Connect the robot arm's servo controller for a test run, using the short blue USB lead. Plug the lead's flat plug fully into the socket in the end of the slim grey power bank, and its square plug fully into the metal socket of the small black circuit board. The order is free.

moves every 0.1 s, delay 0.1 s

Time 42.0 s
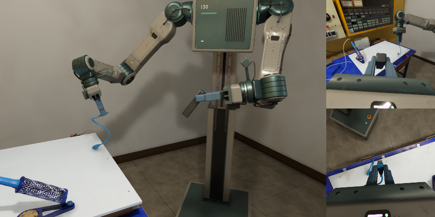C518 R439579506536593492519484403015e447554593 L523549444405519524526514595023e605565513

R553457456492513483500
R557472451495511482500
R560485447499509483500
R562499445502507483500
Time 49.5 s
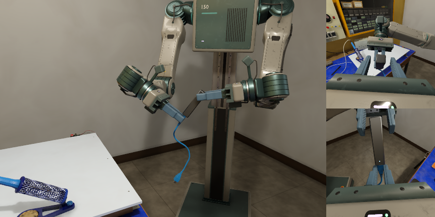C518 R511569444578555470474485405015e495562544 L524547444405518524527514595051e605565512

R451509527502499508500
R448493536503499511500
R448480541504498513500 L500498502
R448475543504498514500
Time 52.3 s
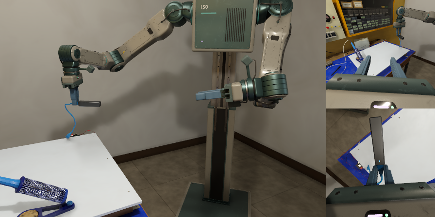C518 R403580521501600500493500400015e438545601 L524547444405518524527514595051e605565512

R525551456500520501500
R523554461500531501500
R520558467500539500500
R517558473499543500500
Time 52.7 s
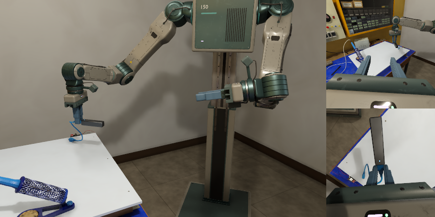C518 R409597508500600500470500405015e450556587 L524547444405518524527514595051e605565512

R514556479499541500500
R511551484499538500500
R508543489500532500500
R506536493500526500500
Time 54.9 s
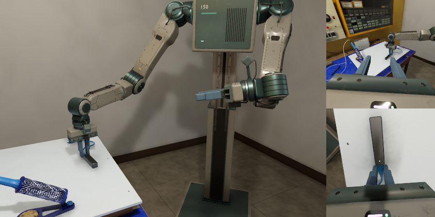C518 R414626499500600500420500440015e461562576 L524547444405518524527514595051e605565512

hold
hold
hold
hold
R501480502499501500510
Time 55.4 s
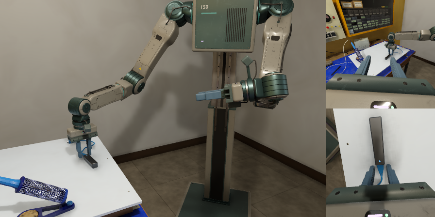C518 R414626499500600500420500440030e461562576 L524547444405518524527514595051e605565512

R500463503498504500500
R497455507494514502500
R495460512489526503500
R491472520485535505500
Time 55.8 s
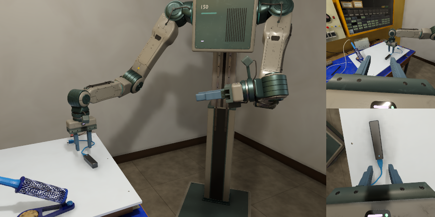C518 R413615501498600495413496451040e457561583 L524547444405518524527514595051e605565512

R487482526483539505500
R485489530483540505500
R484493531483540505500
R484495532482540505500
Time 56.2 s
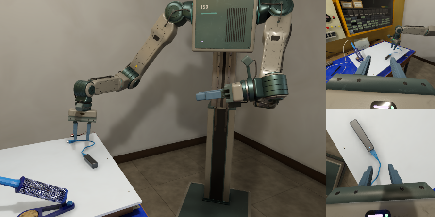C518 R408610509486597480401484495040e452559603 L524547444405518524527514595051e605565512

R484496533482540505500
R483496533482541505500
R483496534482541505500
R483497534483541506500
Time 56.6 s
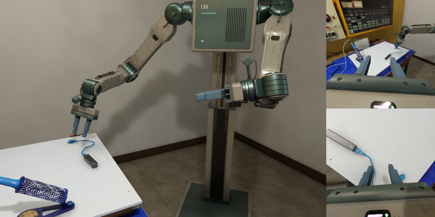C518 R402610520469591472411482542040e449554621 L524547444405518524527514595051e605565512

R483498535483540506500
R483500535483540506500
R483501536482540506500
R484505535482540506500
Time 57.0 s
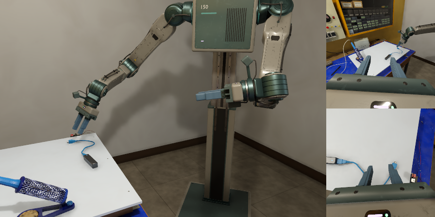C518 R396610531450583474439489579040e449550631 L524547444405518524527514595051e605565512

R485507533483538505500
R490506524488528504500
hold
hold
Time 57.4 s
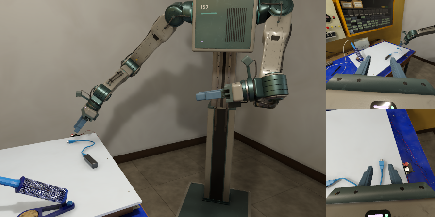C518 R392612539439577481470500595040e452551635 L524547444405518524527514595051e605565512

hold
hold
hold
R497506499500501500494
R493514497500502500500
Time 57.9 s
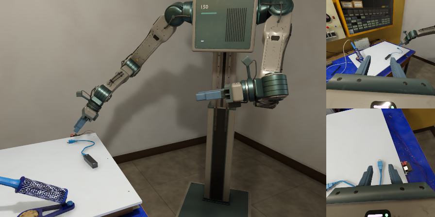C518 R392612540438576482471500596040e452551635 L524547444405518524527514595051e605565512

R489522495500503500500
R487525494500503500500
R488524495500503500500
R490521496
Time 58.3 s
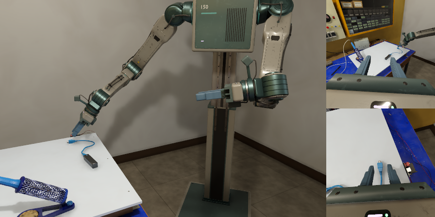C518 R388620538438577484474500597034e456557628 L524547444405518524527514595051e605565512

R493516498
R495512499
hold
hold
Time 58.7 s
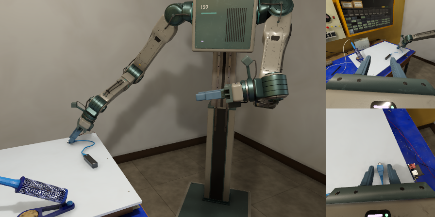C518 R385626537438577484476500597034e457559625 L524547444405518524527514595051e605565512

hold
R501499501500500500466
hold
hold
hold
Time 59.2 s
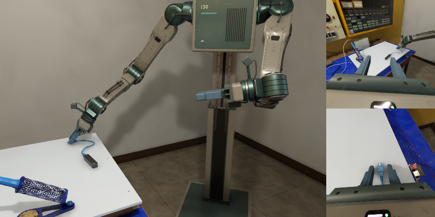C518 R385626537438577484476500597028e457559625 L524547444405518524527514595051e605565512

hold
hold
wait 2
R501485501498503497500
R501474501496507493500
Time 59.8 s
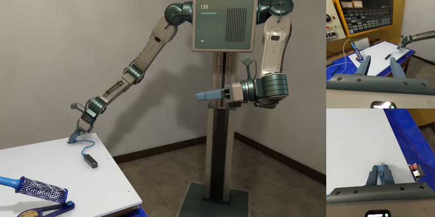C518 R385626537438577484476500597015e457559625 L524547444405518524527514595051e605565512

R501468502493514486500
R503472505491521480500
R503482508489525475500
R504492512488528473500
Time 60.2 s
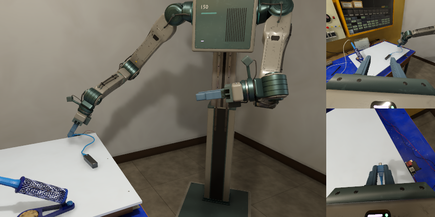C518 R386617538450586488496512599015e448551627 L524547444405518524527514595051e605565512

R503499515487528472500
R503501516487529472500
R503499518487528472500
R503497518487529472500
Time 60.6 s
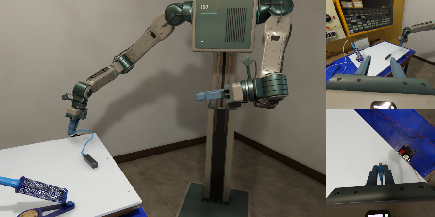C518 R386618543475596487533522592015e441542629 L524547444405518524527514595051e605565512

R503495519487528472500
R502494519487528472500
R502494520487528472500
R501494521487529472500
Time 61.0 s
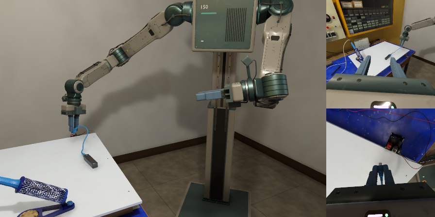C518 R387617549499597476566518573015e435532633 L524547444405518524527514595051e605565512

R500497522487529472500
R499500521488527473500
R498505517491520480500
R499509514494512488500
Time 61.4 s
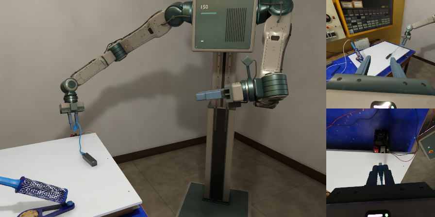C518 R386617556518590461588503548015e433528636 L524547444405518524527514595051e605565512

R500508508
hold
R501500502500501500500
hold
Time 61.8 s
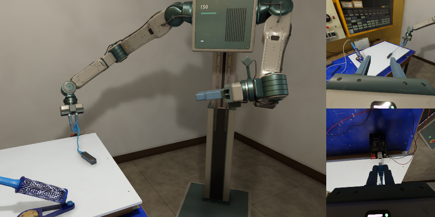C518 R386620558520589458590500544015e434529636 L524547444405518524527514595051e605565512

hold
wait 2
R501500501
R501501502
R501503503
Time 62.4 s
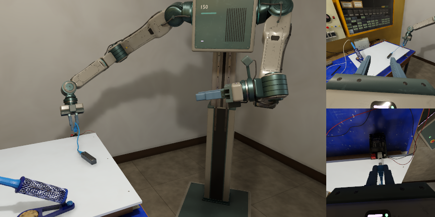C518 R386620558520589458590500544015e435530636 L524547444405518524527514595051e605565512

R501503503
R501503503
R500503503
R500503503
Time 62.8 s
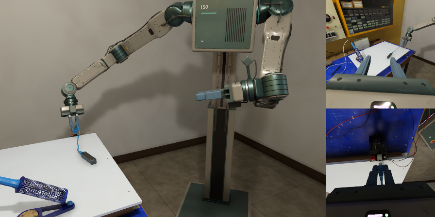C518 R386622558520589458590500544015e435531635 L524547444405518524527514595051e605565512

R500503502
R501503502
R501503502
R500503502
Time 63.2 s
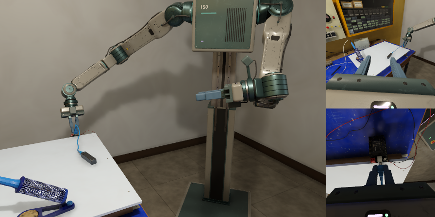C518 R385623559520589458590500544015e436532635 L524547444405518524527514595051e605565512

R500503503500499500500
R500504503
R500505504
R499506504
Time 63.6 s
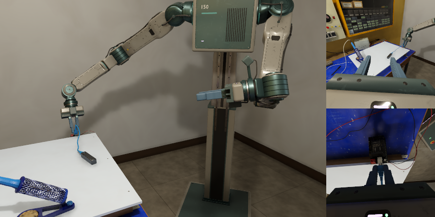C518 R385624559520588458590501545015e436533634 L524547444405518524527514595051e605565512

R499507504
R499508504
R499508504
R499508504
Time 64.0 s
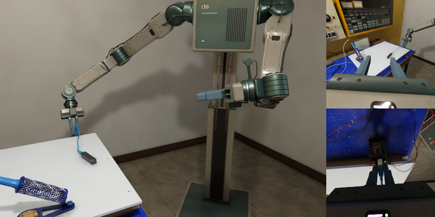C518 R385625559521588458589500545015e437534633 L524547444405518524527514595051e605565512

R499509505
R499510505
R500500501500500500500
R500500501501500500500
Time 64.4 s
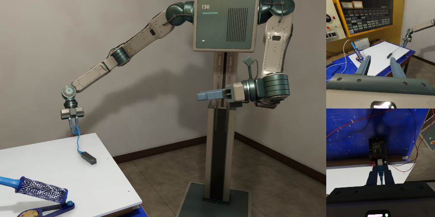C518 R385625560521588457589501545015e437535632 L525547444405518524527514595051e605565512

hold
hold
hold
hold
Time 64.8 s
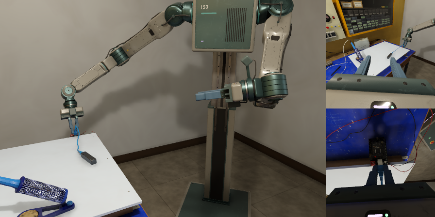C518 R385625560521588458589500545015e436534633 L524547444405518524527514595051e605565512

R502490500505501503500
R503479497510501505500
R506468491519500509500
R508464487525499513500
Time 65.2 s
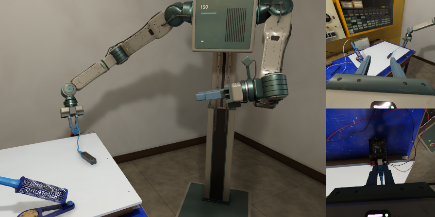C518 R385621559517593466590500544015e434530635 L523547444405518524527514595051e605565512

R510466485526493515500
R510471486523486515500
R509479488519478514500
R509485490516473513500
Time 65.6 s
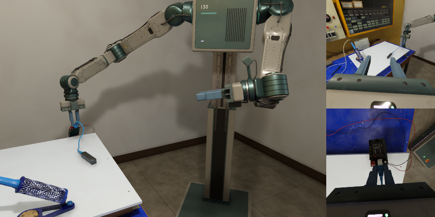C518 R388612554504600493583501555015e433531631 L524547444405518524527514595051e605565512

R508491491513469512500
R508494490512468512500
R507498490510467513500
R506500490509467514500
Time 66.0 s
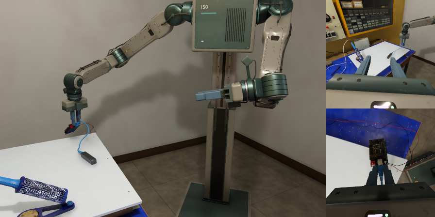C518 R390610550490599506559501581015e437538627 L524547444405518524527514595051e605565512

R504503492508467515500
R502504493507467516500
R500505494505467517500
R499507495503467517500
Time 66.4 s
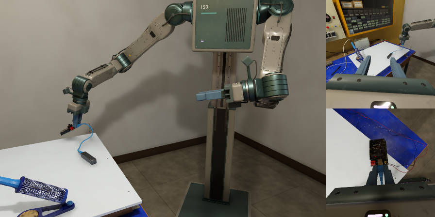C518 R391611548470595507525501597015e442544627 L524547444405518524527514595051e605565512

R496507496501467517500
R494509496500467517500
R491509496499467517500
R489511496497467516500
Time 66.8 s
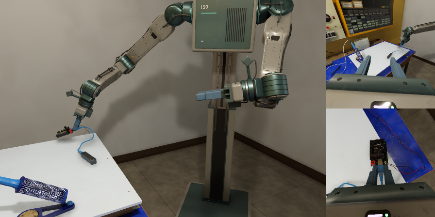C518 R389615546453588494488501599015e445546633 L524547444405518524527514595051e605565512

R487512497495467516500
R486514498494467515500
R485515497494467511500
R485515497496469507500
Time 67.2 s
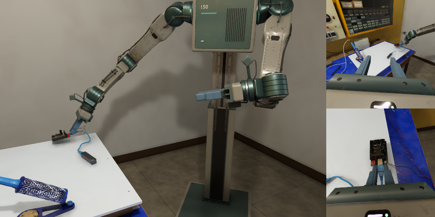C518 R384620545446578470453501588015e447544639 L524547444405518524527514595051e605565512

R488514498498478504500
R492514499
R497510499499496501500
R500506500
